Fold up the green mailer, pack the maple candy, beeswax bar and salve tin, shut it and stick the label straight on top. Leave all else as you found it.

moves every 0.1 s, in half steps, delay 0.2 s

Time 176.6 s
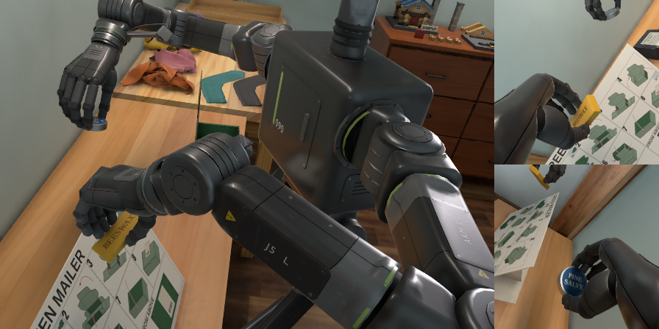C532 R441609450495598480477479405043t515519624i521577626m504577625r488570622l472572609e466593553 L470609375483598512581521445025t516473624i521432625m504434625r488442620l473436609e562581313

B461460473
B457456471
B453453468
B451451467
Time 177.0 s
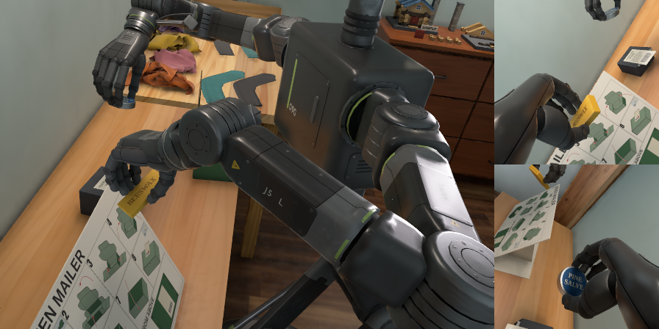C532 R449609474494598480471479407043t515519624i521577626m504577625r488570622l472572609e480593576 L473609397484598513577521440025t515473624i520432625m504434625r488442620l473436609e561581331

B449449465
B448448465
Rt503528493m501490498 B447447464
B447447465
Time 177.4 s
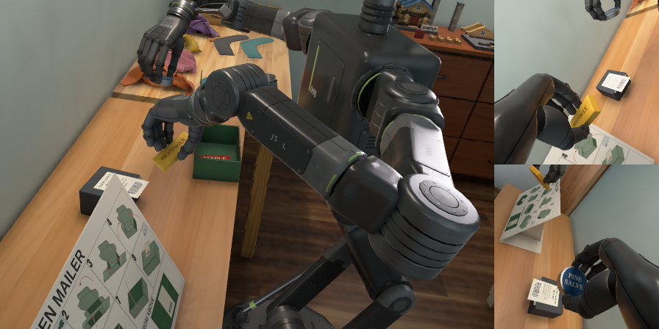C532 R466609514492598481461479410043t515519624i521577626m504577625r488570622l472572609e505593608 L482609435485598514571521432025t515473624i520432625m504434625r488442620l473436609e561581356

B449449465
Rt502525494i499482496m501492498 B450450466
Rt501519496i499485497m500494498 B452452467
R501498497 B455454469
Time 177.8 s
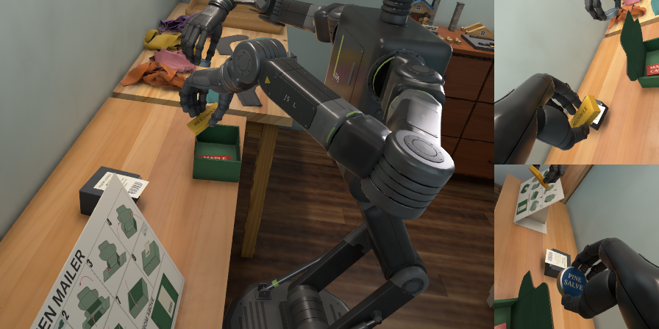C532 R486609550490598481452479415044t515518624i521577626m504577625r488570622l472572609e534593640 L494609471487598515563520425025t515473624i520432625m504434625r488442620l473436609e565581383

Ri499486497 B458457471
Rt502524495i499484497m501493499 B462462475
Rt503530492i499481496m501491498 B466466478
Rt503534490i499478495m501490498 B471471480
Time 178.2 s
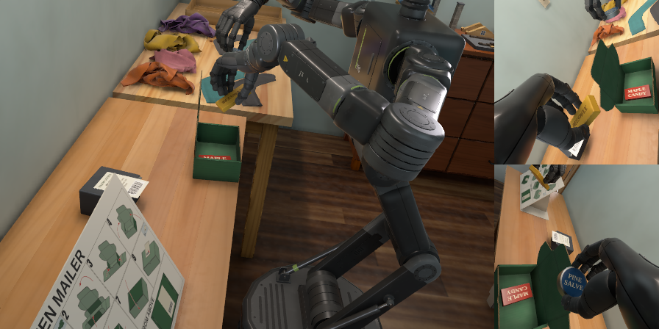C532 R506609580488598482445479419044t515518624i521576625m504576625r488570622l472572609e563593665 L507609499488598516556520420025t515473624i520432625m504434625r488442620l473436609e570581407

B477476484
B483482488
Rt503532490i499479495 B488487492
B494494495
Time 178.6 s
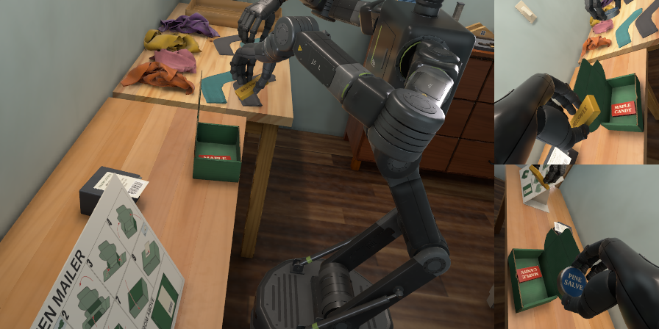C532 R519609595487598483441479422043t515518624i521576625m504576625r488570622l472572609e583593680 L516609515489598517552521417025t515473624i520432625m504434625r488442620l473436609e575581421

Rt503530491
Rt502529492i499480495m501490497
hold
Rt502528493i499480496m501491498
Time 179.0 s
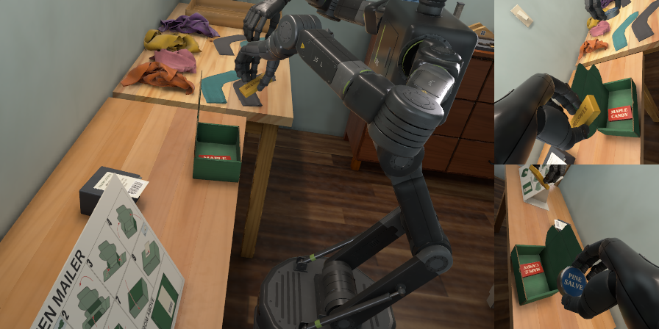C532 R523609600487598483440479423043t515519624i521577625m504577625r488570622l472572609e588593684 L518609519489598517551521417025t515473624i520432625m504434625r488442620l473436609e576581426

Rt502524494i499483496m500492498
Rt501519496i499485497m500494498
hold
hold
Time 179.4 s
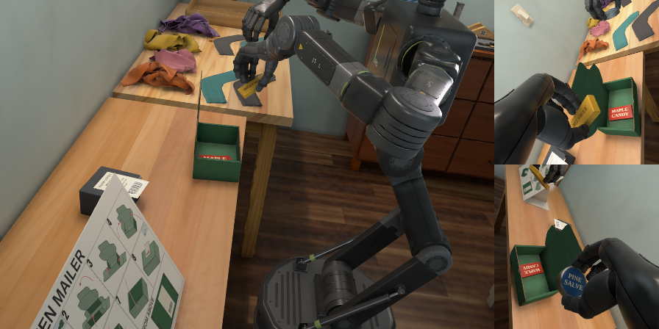C532 R522609599487598483440479423044t515518624i521577625m504577625r488570622l472572609e588593683 L518609519489598517551521417025t515473624i520432625m504434625r488442620l473436609e576581425

Rt502524495i499484497m501493499
Rt502530492i499481496m501491498
Rt503534490i499478495m501490498 L500504506
L493528528494506502500
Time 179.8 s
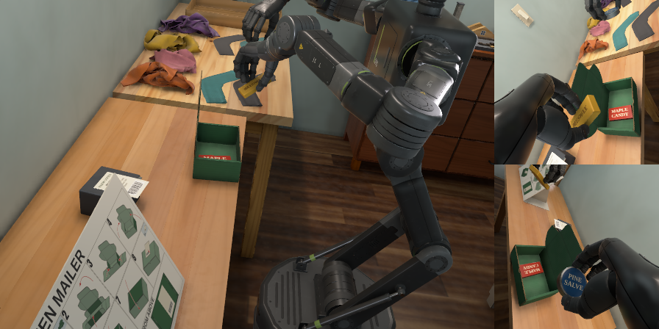C532 R522609599487598483440479423044t515518624i521576625m504576625r488570622l472572609e588593684 L518609519489598517551521417025t515473624i520432625m504434625r488442620l473436609e576581425

L486554554491510503500
L480568567489514506500
L481570569489514506500t501477493i500517495
Rt503531491i499479495 L482568566489514506500t502474491i500519494m500507497
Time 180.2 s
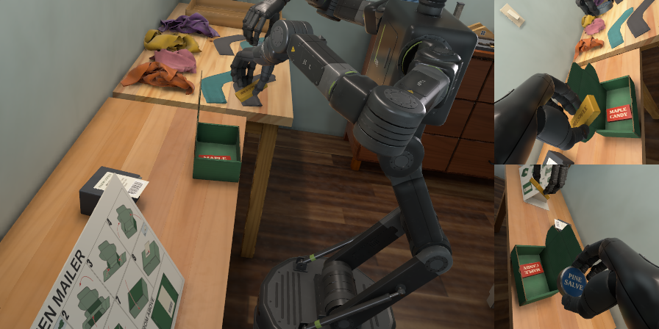C532 R523609599487598484440479423043t515519624i521577625m504577625r488570622l472572609e588593684 L516616526488598514547518414025t515473624i520432625m504434625r488442620l473436609e570582429

L484568566489512506500t502471489i500521493m500508497r500501500
Rt503530492m501490498 L485568568490512508500t503469488i499522492m501509496e443524560
Rt502525494i499482496m501492498 L485568568490514508500t504467488i499523492m501511496l500503500e447522563
Rt501520496i499485497m501493498 L482568566490514508500t504468488m501512496r500501500
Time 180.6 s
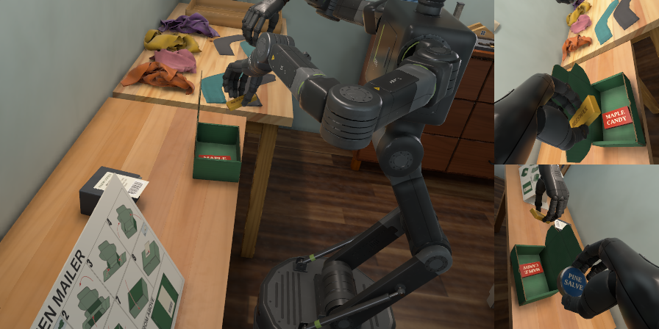C532 R522609600487598483440479423043t515518624i521577625m504577625r488570622l472572609e588593684 L512631539486599508538512408025t514473624i522432625m504434625r488442620l473436609e557587439

L481568565490514508500
L484566566491514510500
Rt502524495i499484497 L484568566491514510500
Rt503529492i499482496m500492498 L484568566491514510500
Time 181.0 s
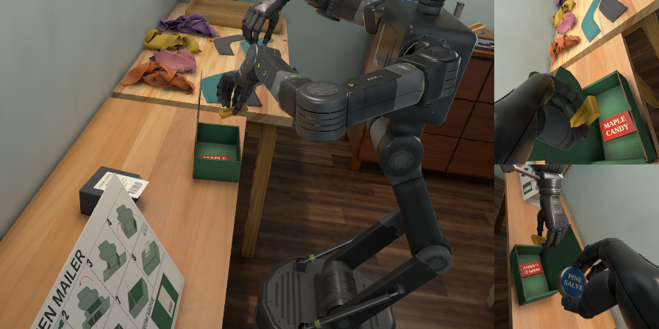C532 R522609600487598483440479423044t515517624i521576625m505576625r488570622l472572609e588593684 L508645553482598502528507404024t514472624i523432625m505434626r488443620l473439609e547593452

Rt503533490i499479495m500491497 L483568564492514507500
Rt503533490 L483566564493514509500t505468488r500501500
Rt503533490m501490497 L485562557493514509500e482524571
Ri499478495 L492536535
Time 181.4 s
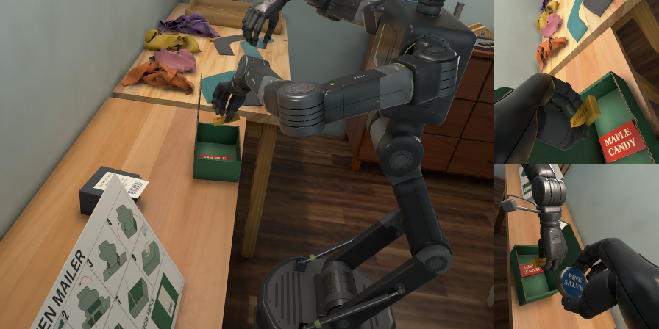C532 R522609600487598483440479423043t515518624i521576625m504576625r488570622l472572609e588593684 L504659566476597498518502402024t514473624i523432625m505434626r488443620l473439609e541600467

hold
Rt503531491i499479495 L503498497501500502500
Lt505476492i497519494m500509497r500499501
Rt502522495i499484497m500493499 Lt505478493i497518494
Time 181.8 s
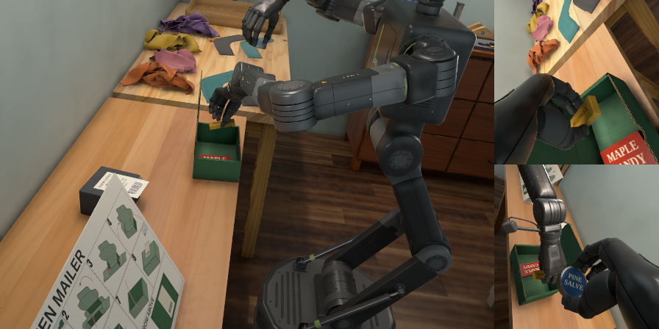C532 R522609600487598483440479423043t515519624i521577625m504577625r488570622l472572609e588593684 L502666573473596496513500401024t515473624i523432625m505434626r488444620l473439609e538603477

Rt501520496i499485497
L494516502t502477493m500507497r500499500
L486544503
Rt502522495 L485570501
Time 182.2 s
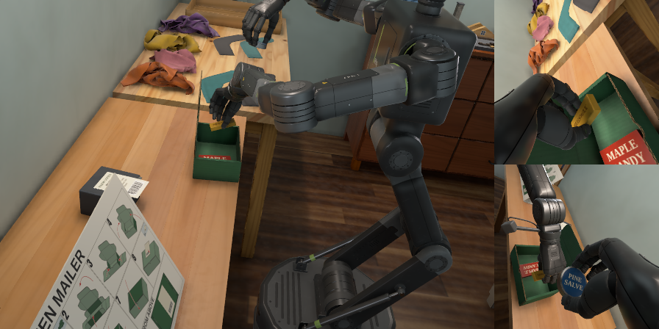C532 R522609600487598483440479423044t515518624i521577625m504577625r488570622l472572609e588593684 L502666572472596496513500401025t518473624i520432625m504435626r488443621l473439609e538603477

Rt502527493i499483496m501493498 L492580496
Rt503531492i499480496m501491498 L499578496t501474492i500519494r500501500
Rt503534490i499479495m501490497 L503566497t501471490i500521493m501508497r500502500
Ri499478495 L502548499t500473491i500520494m501507498r500501500
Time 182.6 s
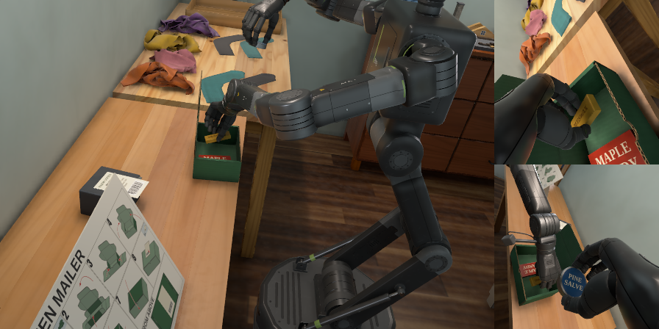C532 R522609600487598483439479423044t515518624i521576625m504576625r488570622l472572609e588593684 L499680573473596496513500401025t517474625i520432625m504436625r488442621l473439609e539609480

L502536499t500476492i500518494r500499500
L501522497r500498501
Rt502532490i500479495 L502514495t501474492i499519494m500507498r500498500
Rt502527493i500481496m501492498 Lt502470489i499519493m500508497r500501500
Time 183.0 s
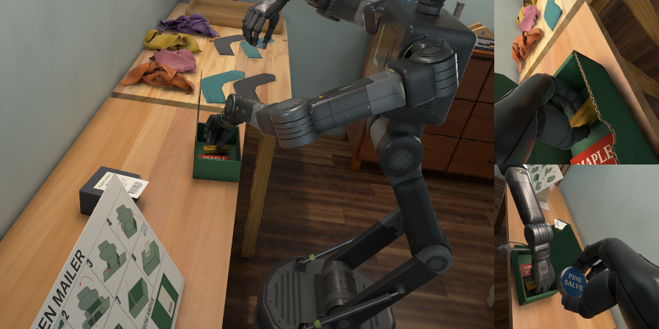C532 R523609600487598483440479423043t515518624i520577625m504576625r488570622l472572609e588593684 L499689573472596497513500401024t516473625i521433625m504435625r488443621l473439609e541615483

Rt501520495i499485497m501493498 Lt502467488i499521493m500509497r500501499
Lt503465486i500522492r500502499
Rt501520496 Lt502475492i500515495m500507498r500501500
Rt501522495 Lt500493498i500504499m500502499r500499500
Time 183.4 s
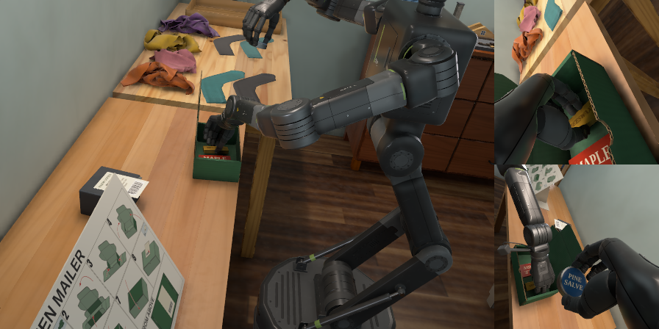C532 R523609600487598483440479423044t515518624i521577625m504577625r488570622l472572609e588593683 L499689573472596497513501401024t516474625i520434625m504436625r488443621l473439609e542616483

Rt502528493i499482496m501492498 Lt500501500i500499500m500499500r500498501l500499500
Rt503533491i500480496m500491498 Lt500501500i500499500m500498500r500497500l500498500
Rt503535490i500478495m500490498 Lt500501500i500498500m500497501r500497500l500497500
Lt500501500i500498500m500496501r500497500l500497500
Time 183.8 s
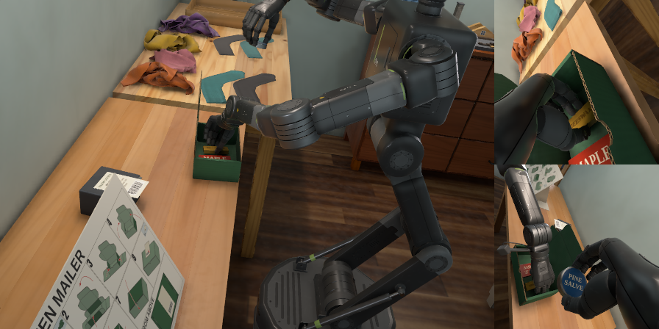C532 R523609600487598483440479423044t515518624i520576625m504576625r488570622l472572609e588593684 L499690573472596497513501401027t516476625i520432625m504436624r488442621l473438609e542616483

Rt503533490m501489497 Lt500505499i500494500m500492500r500491500l500492500
Li500494500m501492500r500487501l500488500
Rt502524494i498483496m501492498 Lt499503500i501494501l500490500
Rt501520495i498484497m501493498 L502498499t499500500i501495500
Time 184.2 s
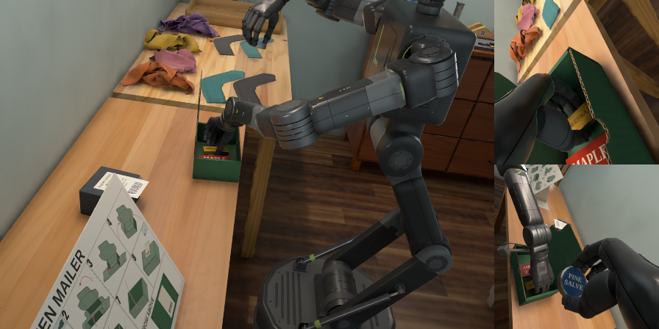C532 R522609600487598483440479423043t515519624i522577625m504577625r488570622l472572609e588593683 L499691573473596496513500401035t516479624i520429625m504430625r487436621l473432609e542616483

Rt501520496i499485497 Li501497500r500497500
Lt500499500
Rt502524495i499483497 Lt500499500
Rt503529493i499482496m500492498 Lm499500500
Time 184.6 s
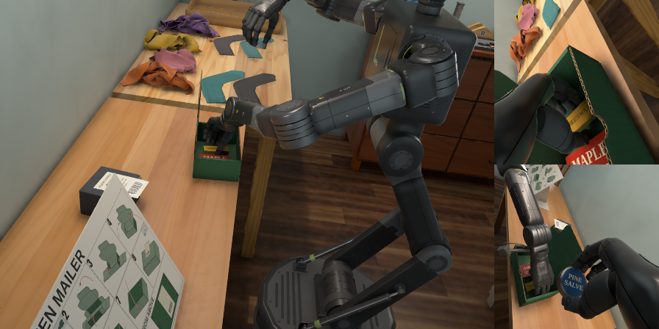C532 R522609600487598483440479423044t515518624i521576625m505577625r488570622l472572609e588593684 L499691573473596496513500401041t515481624i521424625m505425625r487427622l473425609e542616483

Rt503533490i499480495m500491497 L502494499m499501500
Ri499479495m500490498 L502478499e492482496
L501458497i500501501m500501500
Rt503532491 L501438497i500503500
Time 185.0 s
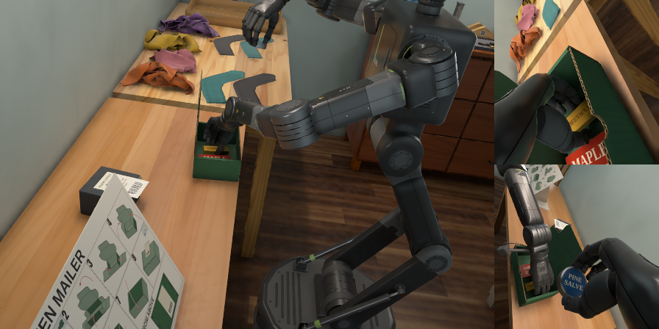C532 R522609600487598483440479423043t515518624i521576625m504577625r488570622l472572609e588593684 L499690573473596496513500401040t515480624i521423625m504426625r487426622l473425609e542616483

L501428497i500504500
Rt503530491i499479495 L502414499
Rt503529492i499480496m501491498 L501414497
Rt503528493i499481496 L502440499
